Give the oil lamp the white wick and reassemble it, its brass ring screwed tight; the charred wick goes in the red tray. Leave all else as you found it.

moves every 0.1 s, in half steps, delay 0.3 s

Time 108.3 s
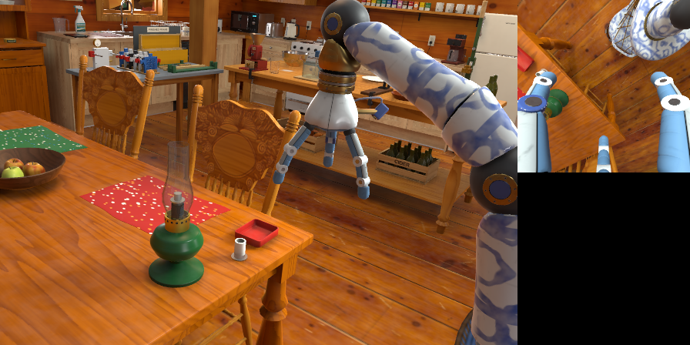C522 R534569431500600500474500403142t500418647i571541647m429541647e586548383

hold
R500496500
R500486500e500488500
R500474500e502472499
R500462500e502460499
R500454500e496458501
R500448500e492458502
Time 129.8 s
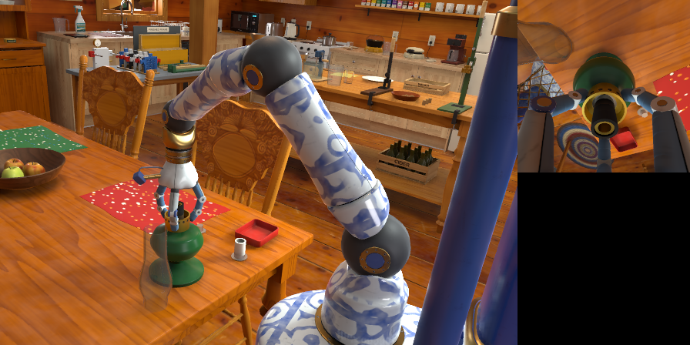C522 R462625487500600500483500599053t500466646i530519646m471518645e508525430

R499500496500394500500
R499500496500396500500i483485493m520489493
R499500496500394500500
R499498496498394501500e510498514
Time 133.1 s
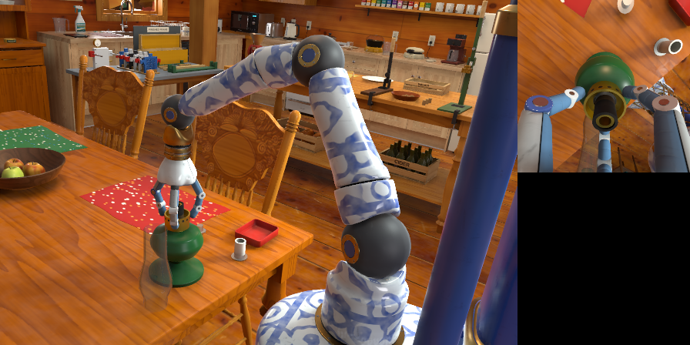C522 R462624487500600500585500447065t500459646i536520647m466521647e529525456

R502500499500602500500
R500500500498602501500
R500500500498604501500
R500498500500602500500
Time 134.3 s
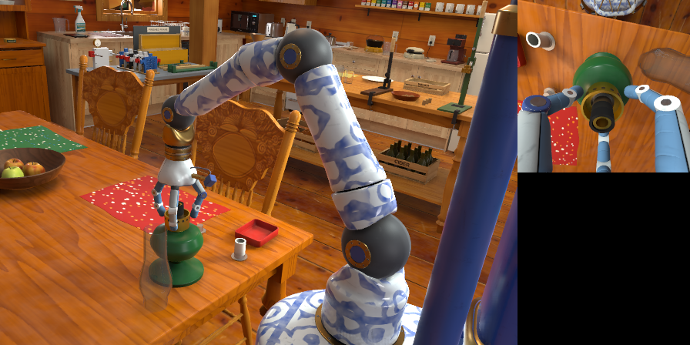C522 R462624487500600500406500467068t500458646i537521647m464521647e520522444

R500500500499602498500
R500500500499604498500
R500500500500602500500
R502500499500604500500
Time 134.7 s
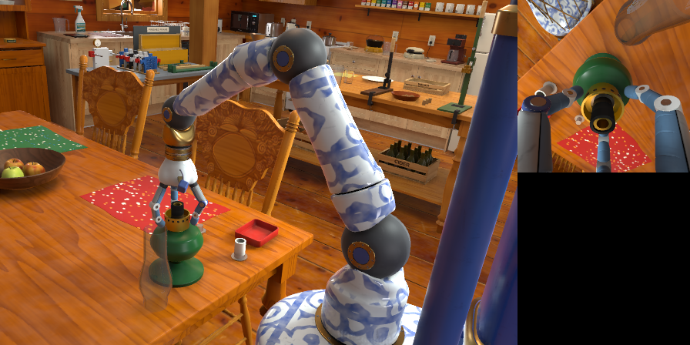C522 R462624487500600500410500544068t500458646i537521647m464521647e517522441

R502500499500604500500
R500500500500604500500
R500500500500604500500
R500500500500602500500
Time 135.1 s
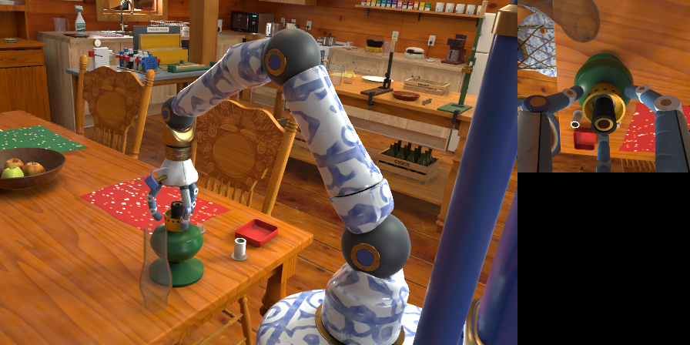C522 R462624487500600500467500594068t500458646i537521647m464521647e514522437

R500500500499602498500
R500500500499604498500
R500500500500604500500
R502500499500604500500
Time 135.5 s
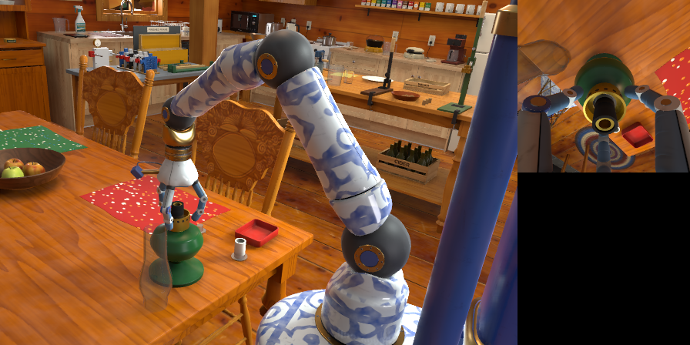C522 R462624487500600500544500590068t500458646i537521647m464521647e511523433

R502500499500604500500
R500500500500604500500
R500500500499602498500
R500500500499602498500
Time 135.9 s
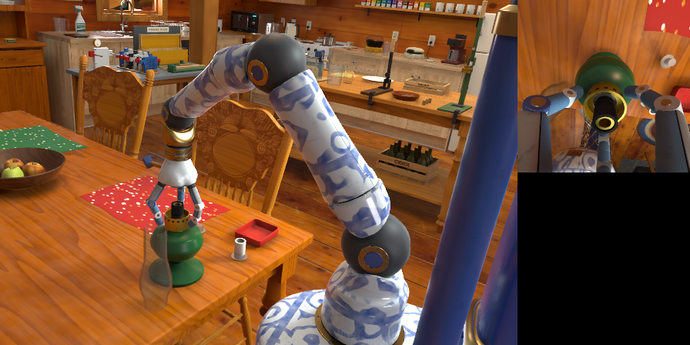C522 R462624487500600500597500523068t500458646i537521647m464521647e508524429

R500500500500586500500
R500500500500568500500
R500500500499540498500
hold
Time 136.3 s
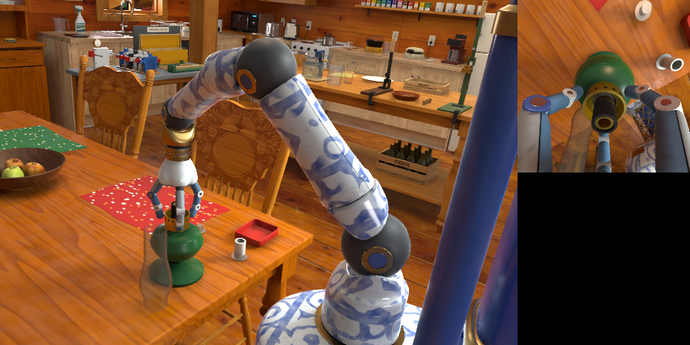C522 R462624487499600500589500455068t500458646i537521647m464521647e504526426

hold
hold
R500502500502500499500t500505500i496497500m504498500
hold
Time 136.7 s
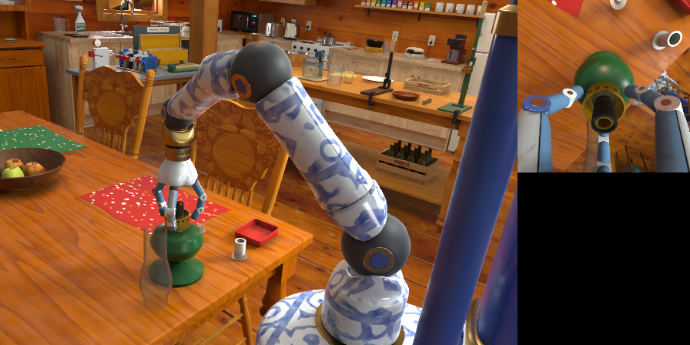C522 R462624487500600500584500445068t500458646i537521647m464521647e503527425

Ri496497500m504497500
Rt500505500i495498500m504497500
Rt500500501i495498500m504497500
R502500499500496500500t500505499i492496498m507496498
R502500499500474500500t500512496i485491494m514492495
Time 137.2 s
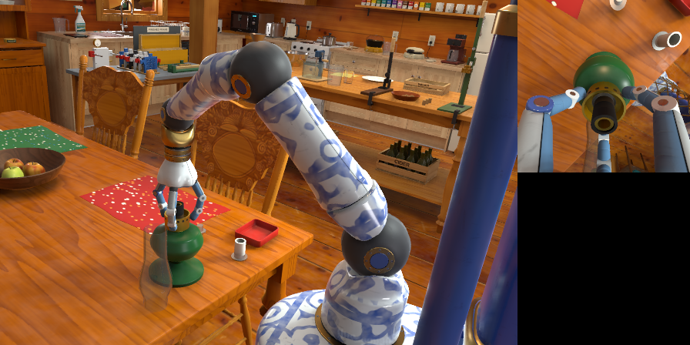C522 R462624487500600500584500445059t500462646i533519647m468519647e502527424

R500502500498448501500t500518494i480487491m520490492
R500502500498422501500i481487492
R500500500501404502500t500516495m518491493
R500500500501398502500
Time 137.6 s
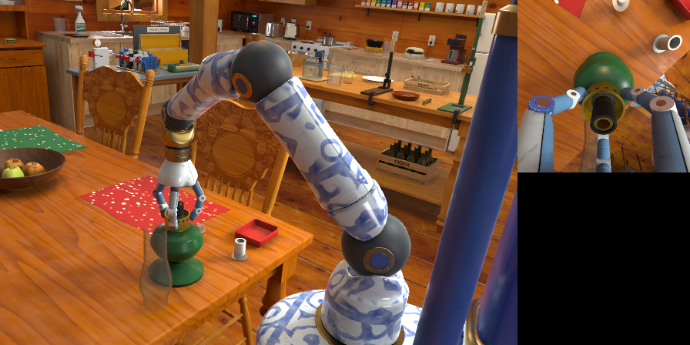C522 R462624487500600500590500457054t500464646i531519646m471516646e504526426

R500500500501398502500i481486492
R498500501500396500500
R498500501500396500500
R498500501501396502500
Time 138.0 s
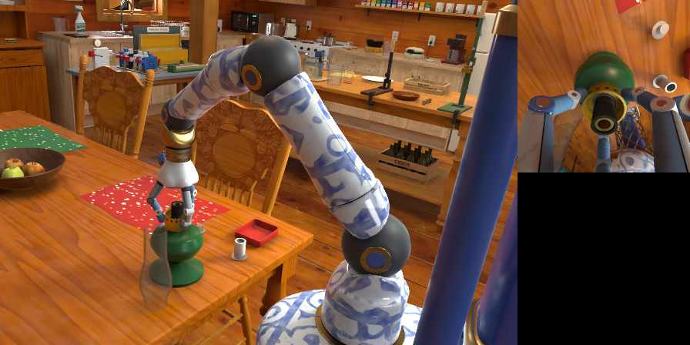C522 R463624487500600500596500527053t500465646i531519646m471516646e508524430

R498500499499396502500i482485493
R498500499498396501500
R496500499500396500500
R498500499500396500500i482484492
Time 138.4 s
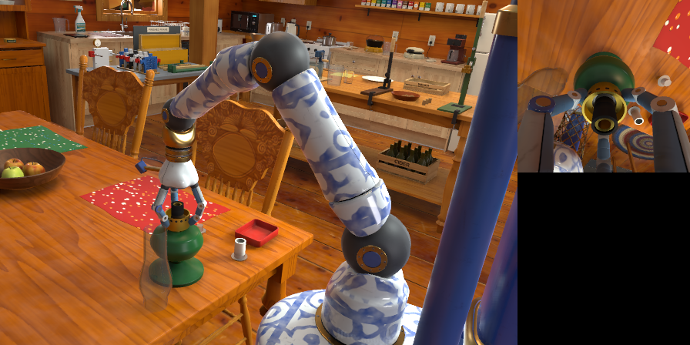C522 R463624487500600501549500587053t500465646i531519646m471516646e511523434

R497500497500394500500
R497500497498396501500
R497500497498398501500
R497500497500396500500i482483492m519492493
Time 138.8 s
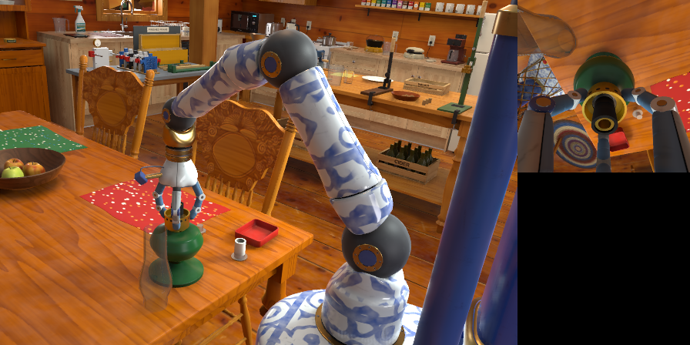C522 R463624487500600500473500596053t500465646i531519646m471516646e514522438

R499500496500396500500
R499500496500398500500
R499500496500398500500
R501500496500396500500m518489493
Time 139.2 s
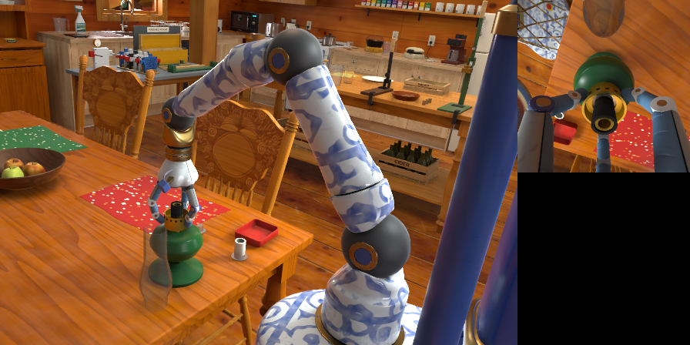C522 R462624487500600500413500549054t500465646i531518646m471517646e517522441

R501500496498396501500
R501500496500394500500i481487493
R501500498500396500500
R501500498500396500500
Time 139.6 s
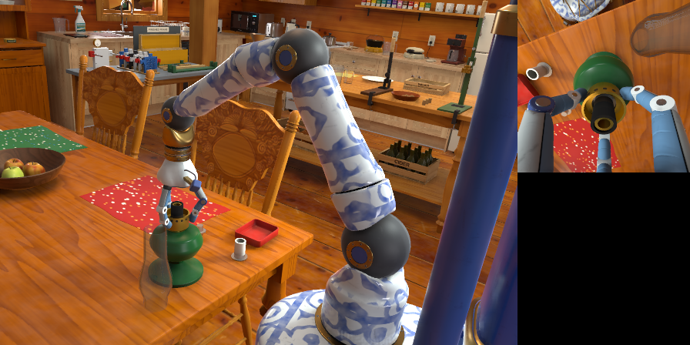C522 R462624487500600500404500473053t500465646i531517646m471518646e520522445

R501502498500398500500
R502502499500396500500m517489494
R502500499500396500500
R502500499502396499500
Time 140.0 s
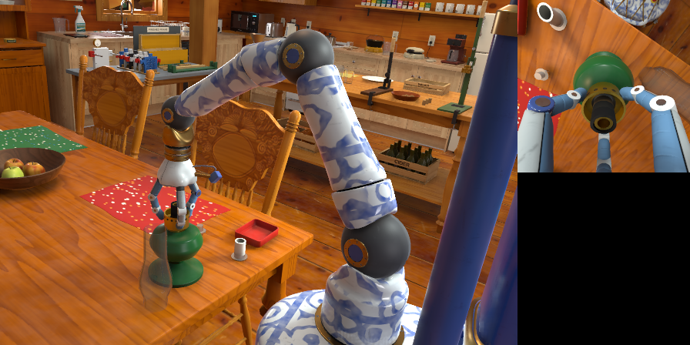C522 R462624487500600500451500413053t500464646i531517646m471517646e523523449

R502502499502396499500
R502502499500398500500
R501502502500400500500
R501500502500414500500
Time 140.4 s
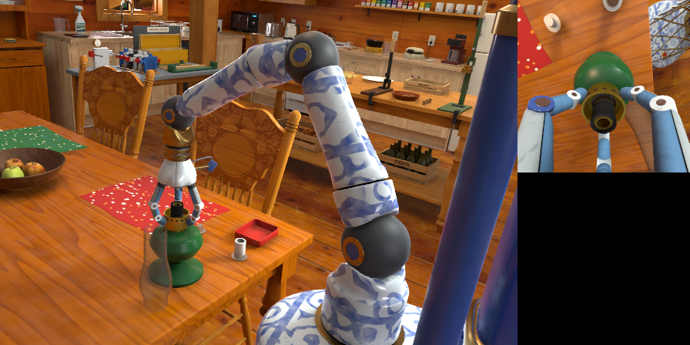C522 R462624487500600500528500404053t500464646i531517646m471517646e526524453

R501500502500434500500e515510523
R501498502500462500500i481488493m516488494
R500492500e511504509
hold
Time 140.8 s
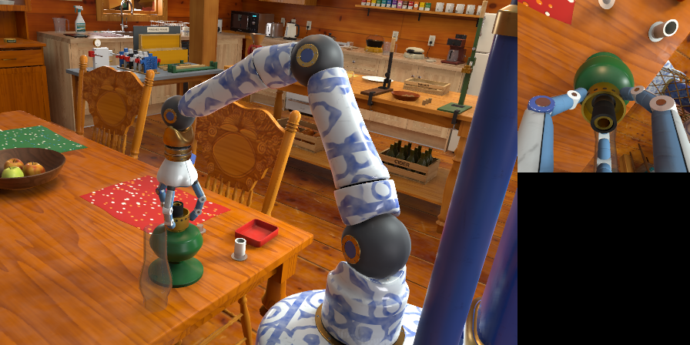C522 R462624487500600500583500444053t500464646i531517646m471517646e529526458

hold
hold
R500472500e513498503
R500444500e520492498
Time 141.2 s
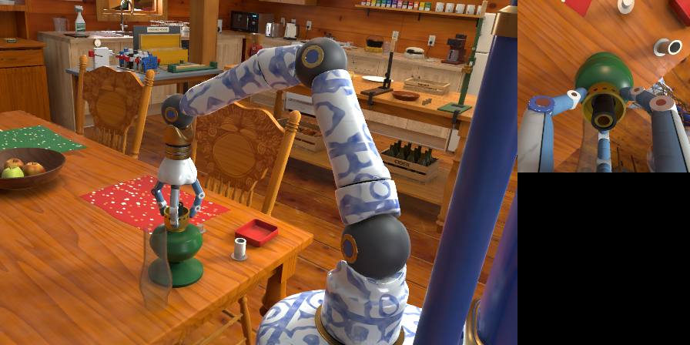C522 R462623487500600500588500453053t500464646i531517646m471517646e531526459

R500426500e518484489
R493424498500502500500
R470440490500504500500m517487493
R443462481500508500500
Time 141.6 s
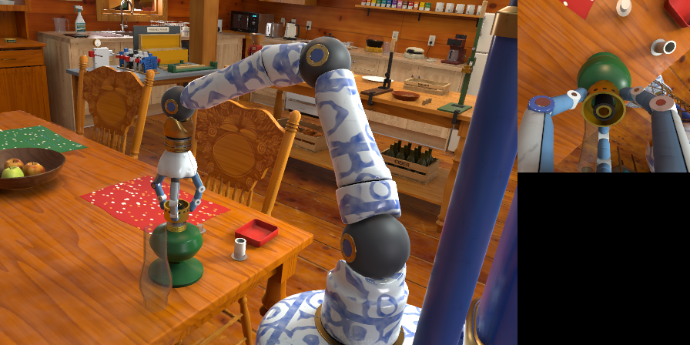C522 R462616487500600500588500452053t500464646i531517646m471517646e534524458

R422502474500512500500
R413538471500512500500
R413564471500514500500
R420580473500514500500
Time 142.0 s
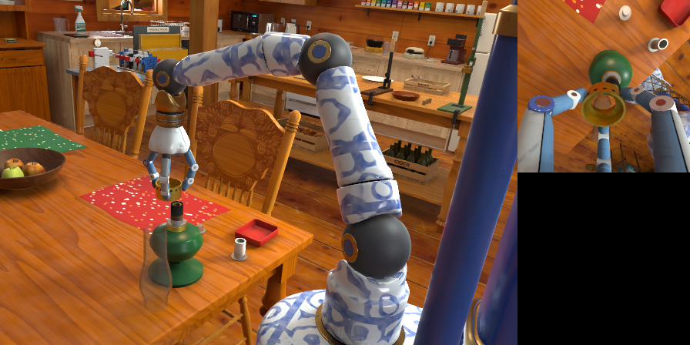C522 R453605484500600500586500448053t500464646i530517646m471517646e527527457

R429590476501514502500
R438596478501514502500
R446602480501514502500
R454606484501514502500
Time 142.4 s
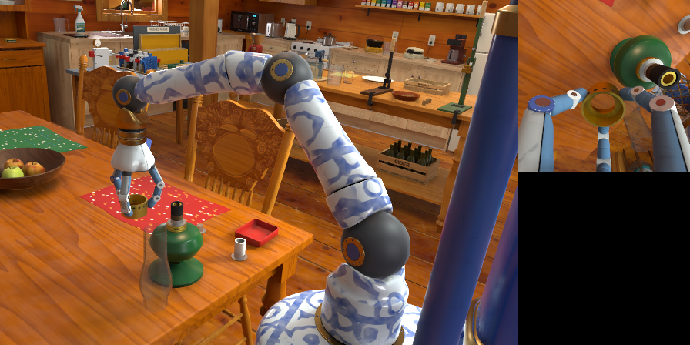C522 R435619478501600500580499440053t500464646i530517646m470517646e510539459

R466604489501512502500
R477596494501510502500
R489574499
R498546501501502502500
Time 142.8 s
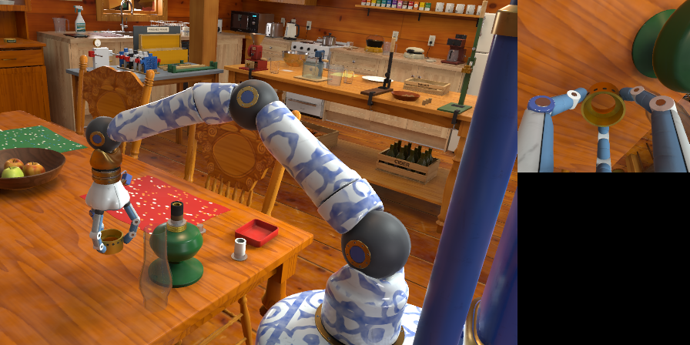C522 R424642474501600500573499432053t500464646i530517646m470517646e498553459

R502526501501502502500i482489493m516487493
R502518499
R500510500
hold
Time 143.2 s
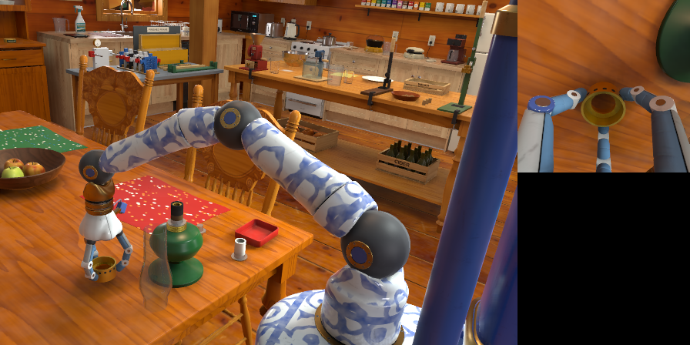C522 R422656474501600500571500429053t500464646i530517646m470517646e494559460

hold
R500498500t500513496i487491495m513490495
Rt500504499i495497499m504496499
R500498500t500499500i501500500m499500500
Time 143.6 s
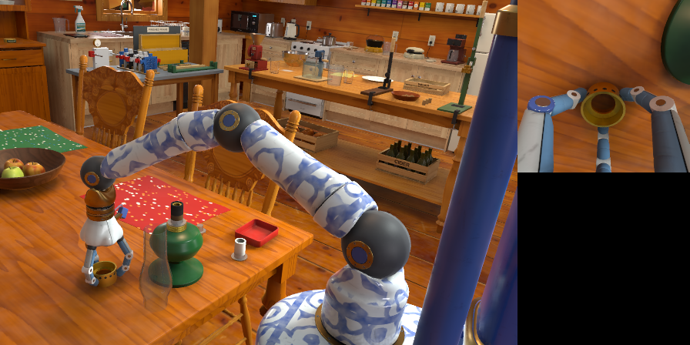C522 R422658474500600500571500429053t500464646i530517646m470516646e494560460

Rt500499500i501501500m499501500
R500498500t500499500i502501500m499501500
R500494500t500498500i502501500m499501500
R500476500t500495500i505503500m495503500
R502452499
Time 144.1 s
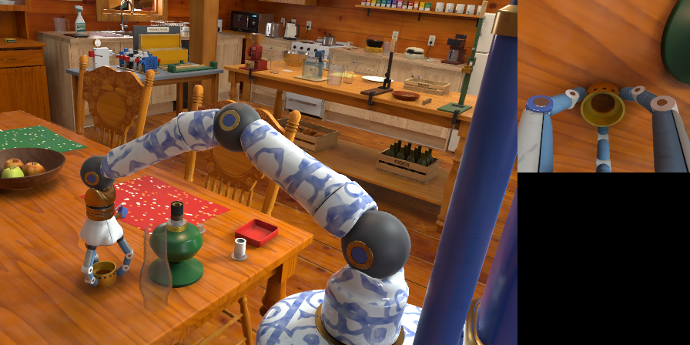C522 R422657474500600500571500429058t500462646i532518646m468517646e494560460

R504426501500502500500m496503500
R509402504500506500500
R523390508500508500500
R537388512499510498500
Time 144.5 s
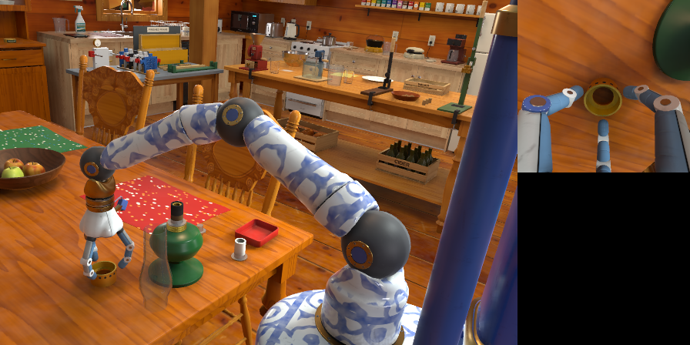C522 R422648474500600500570500429068t500457646i536521646m464520646e497554459

R552392516499512498500
R564400519499512498500
R578410526499512498500
R590426531499512498500
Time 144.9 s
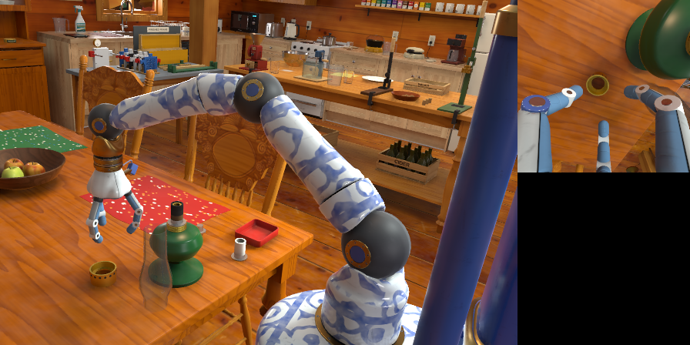C522 R430623476500600501564501424069t500457646i537521646m463521646e507540457

R603454535499512498500
R603482535498512499500
R583504528498512499500
R557514519499510498500
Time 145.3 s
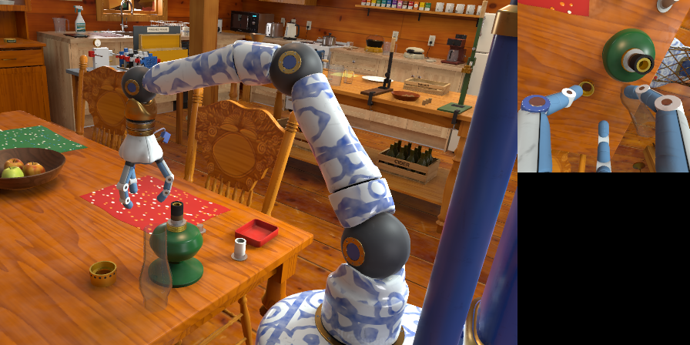C522 R449607483500600501557501418069t500457646i537521646m463521646e523526454

R529512508
hold
hold
R500500500
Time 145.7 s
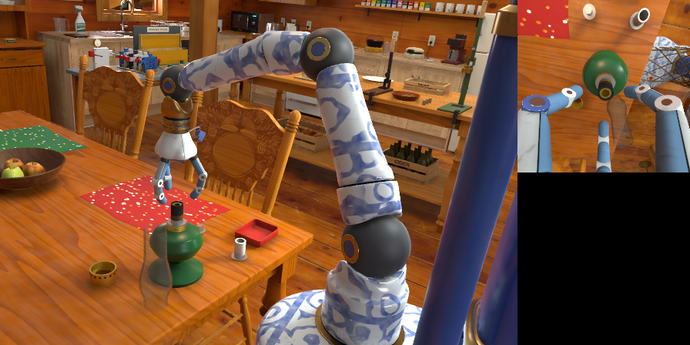C522 R462609487500600500551500414069t500457646i537521646m463521646e532521452

R501502502t500502500i498499500m502499500
R500516500t500508500i493496500m507496500
R500532500t500512500i490495500m510495500
R500538500t500512500i490495500m510495500e497512518
R500534500t500511500i490495500m510495500
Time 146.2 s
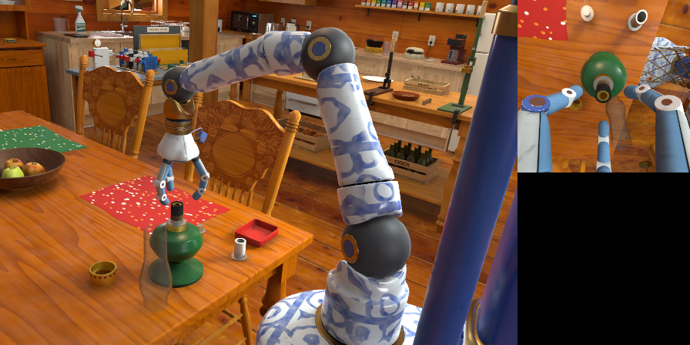C522 R462610487500600500552500414064t500459646i535520646m465520646e532522453

R500522500t500511500i491494500m510494500
R500510500t500505500i496497500m504497500
Rt500504499i496497499m505497499
R500500500t500501500i499500500m501499500
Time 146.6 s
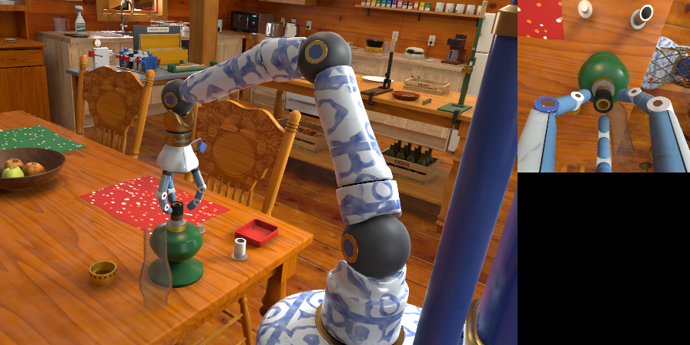C522 R462617487500600500552500414039t500473646i524514646m476514646e531524456

Rt500503500i497498500m504498500
Ri497499501
R500496500i498499499m502499499
R500478500t500505498i493496497m507496497
